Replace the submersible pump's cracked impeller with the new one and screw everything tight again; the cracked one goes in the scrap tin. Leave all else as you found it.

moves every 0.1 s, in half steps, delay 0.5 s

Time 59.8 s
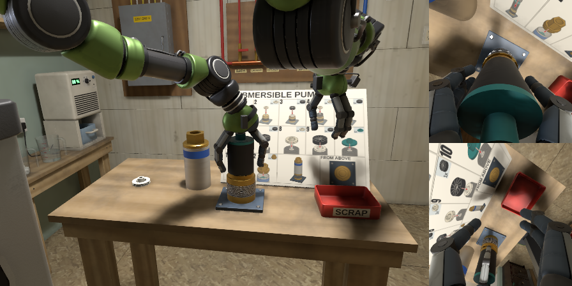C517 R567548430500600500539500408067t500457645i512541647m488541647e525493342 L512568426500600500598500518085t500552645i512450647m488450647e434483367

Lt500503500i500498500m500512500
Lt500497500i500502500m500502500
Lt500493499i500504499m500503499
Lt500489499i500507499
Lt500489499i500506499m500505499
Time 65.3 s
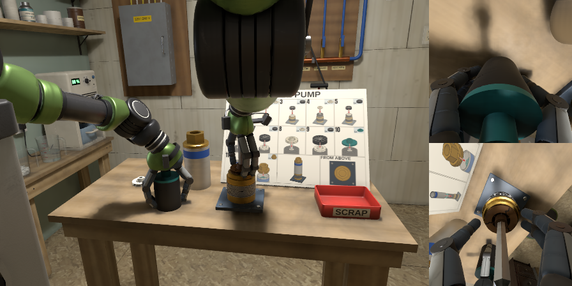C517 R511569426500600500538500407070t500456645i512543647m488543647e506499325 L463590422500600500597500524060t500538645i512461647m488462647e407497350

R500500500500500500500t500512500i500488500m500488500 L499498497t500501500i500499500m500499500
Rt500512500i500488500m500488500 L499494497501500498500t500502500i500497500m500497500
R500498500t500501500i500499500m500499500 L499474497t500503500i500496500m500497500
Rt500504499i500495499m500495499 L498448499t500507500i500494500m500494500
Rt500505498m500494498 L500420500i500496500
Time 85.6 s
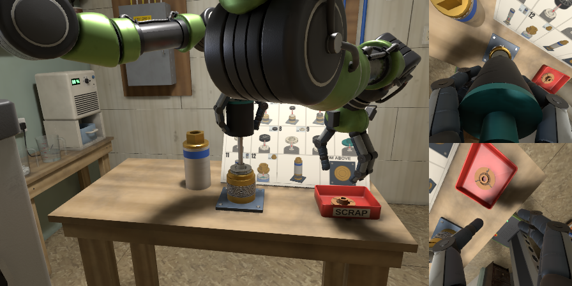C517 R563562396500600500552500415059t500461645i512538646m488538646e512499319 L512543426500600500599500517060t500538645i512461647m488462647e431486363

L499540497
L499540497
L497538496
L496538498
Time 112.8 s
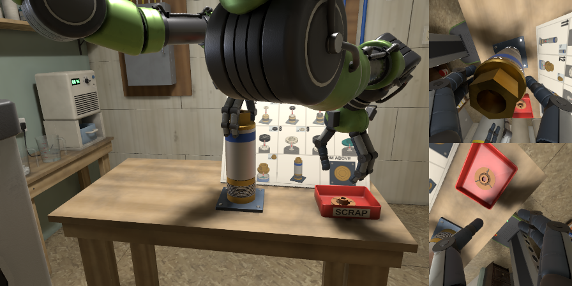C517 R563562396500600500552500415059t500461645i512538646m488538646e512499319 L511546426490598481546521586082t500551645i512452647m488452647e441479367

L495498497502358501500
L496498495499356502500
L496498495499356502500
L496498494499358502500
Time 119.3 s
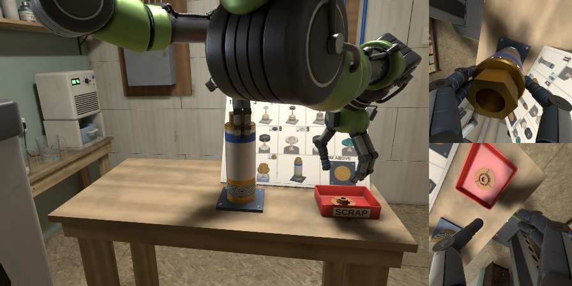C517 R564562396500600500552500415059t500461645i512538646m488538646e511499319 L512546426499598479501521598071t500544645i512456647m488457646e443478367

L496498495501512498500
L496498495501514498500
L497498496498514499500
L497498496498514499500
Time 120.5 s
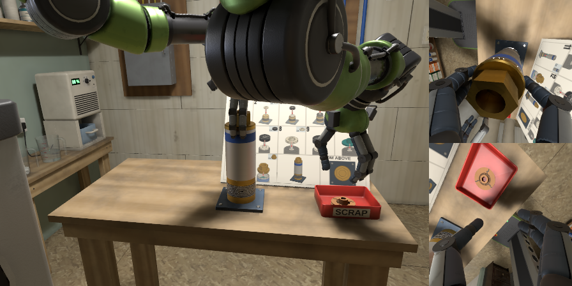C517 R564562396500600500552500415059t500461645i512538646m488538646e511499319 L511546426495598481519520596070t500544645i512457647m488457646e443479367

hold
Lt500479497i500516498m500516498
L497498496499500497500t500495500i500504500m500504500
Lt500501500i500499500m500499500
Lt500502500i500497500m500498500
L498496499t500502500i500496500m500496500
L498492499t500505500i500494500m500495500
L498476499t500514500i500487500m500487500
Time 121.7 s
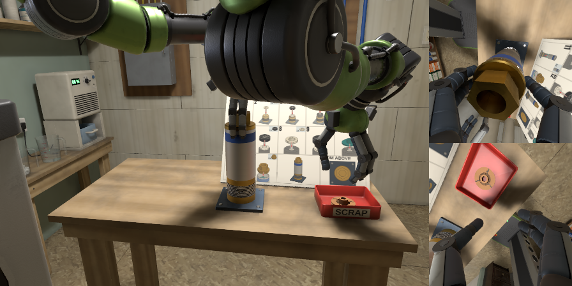C517 R563562396500600500552500415059t500461645i512538646m488538646e512499319 L511546426495598481519520596077t500548645i512453647m488454646e442479367

L485394486t500499500
L465408468
L448426453
L439452448
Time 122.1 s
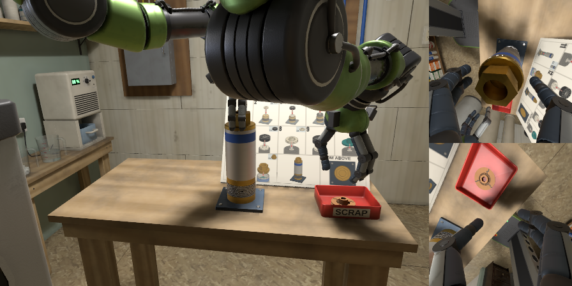C517 R564562396500600500552500415059t500461645i512538646m488538646e512499319 L511540426497598481519520596104t500562645i512441647m488441647e441480366

L447470455
L464486470
L483494485
hold
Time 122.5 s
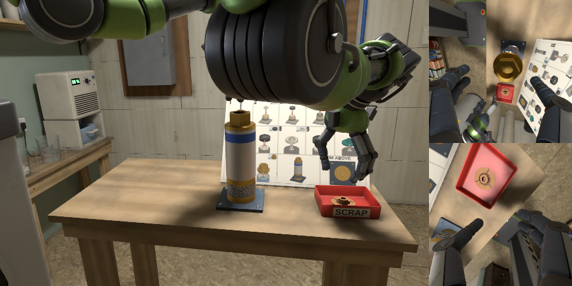C517 R564562396500600500552500415059t500461645i512538646m488538646e512499319 L509522424498598481519519596105t500562646i512440647m488440647e440481365

hold
hold
hold
hold
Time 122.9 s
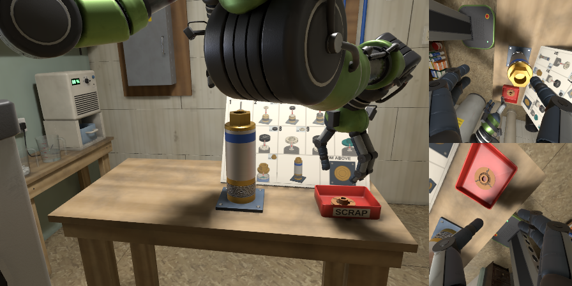C517 R563562396500600500552500415059t500461645i512538646m488538646e512499320 L500515416498598481519519596105t500561645i512440647m488439647e434487360

hold
hold
hold
hold
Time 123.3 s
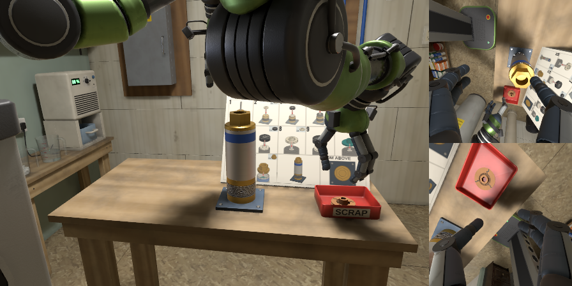C517 R564562396500600500552500415059t500461645i512538646m488538646e512499320 L500515416497598480519520596105t500561645i512440647m488439647e434487360

hold
hold
hold
hold
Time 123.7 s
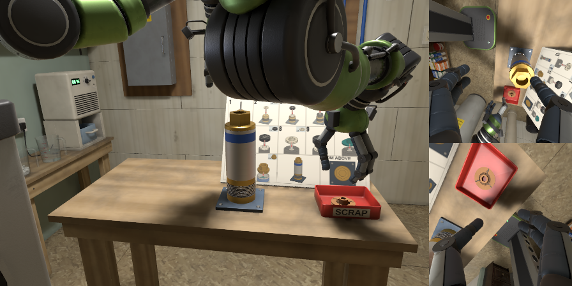C517 R563562396500600500552500415059t500461645i512538646m488538646e512499319 L500515416497598480519520596105t500561645i512440647m488439647e434487360

hold
hold
hold
hold
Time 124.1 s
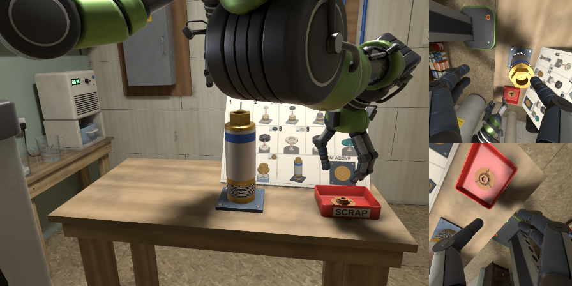C517 R564562396500600500552500415059t500461645i512538646m488538646e512499320 L500515416497598480519520596105t500561645i512440647m488439647e434487360

done
